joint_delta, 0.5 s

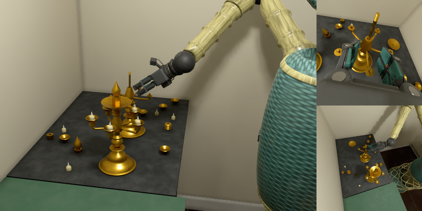R joints 137 43 36 131 41 52 106, 735 -194 224, 79 2 -61, 3 -100 0, 55. Torso joints 582. Camera 98 1031 772, 38 -83 -42, -90 -43 3

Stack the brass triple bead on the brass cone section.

R625611283518482145189497
